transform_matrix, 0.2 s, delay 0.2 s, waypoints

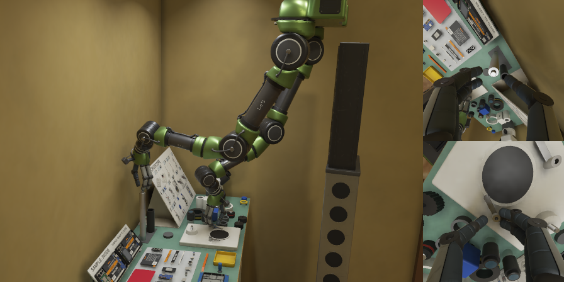R 391 19 822, 0 7 -100, 51 86 6, 19, tips 0 -19 145, 12 18 146, -12 18 146. L 651 203 1028, -4 2 -100, 87 -50 -5, 38, tips 0 28 146, 12 -27 147, -12 -27 147. Base. Camera -105 1579 1591, 31 -92 -23, -95 -32 3
right matrix: -0.862 0.506 0.005 0.391 0.505 0.860 0.069 0.019 0.030 0.062 -0.998 0.822; gripper: 0.019; thumb: 0.000 -0.019 0.145; index: 0.012 0.018 0.146; middle: -0.012 0.018 0.146
left matrix: 0.500 0.865 -0.042 0.651 0.866 -0.499 0.021 0.203 -0.003 -0.047 -0.999 1.028; gripper: 0.038; thumb: 0.000 0.028 0.146; index: 0.012 -0.027 0.147; middle: -0.012 -0.027 0.147
base: 0.000 0.000 0.000

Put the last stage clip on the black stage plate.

right matrix: -0.862 0.506 0.005 0.394 0.505 0.860 0.069 0.025 0.031 0.062 -0.998 0.837; gripper: 0.020; index: 0.012 0.017 0.146
left matrix: 0.500 0.865 -0.042 0.651 0.866 -0.499 0.022 0.202 -0.002 -0.047 -0.999 1.028; gripper: 0.037
base: 0.001 0.000 0.000
